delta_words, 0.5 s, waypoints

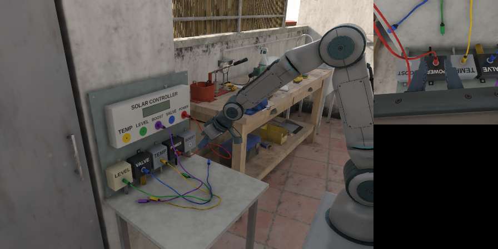R 54 465 917, -46 80 38, -63 1 -78, 28. Base. Camera 637, -1 38 92, 100 3 0

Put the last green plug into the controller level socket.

R left 20 down 69 near 7 tipnear 1 ccw 1 tipright 1 B500500500
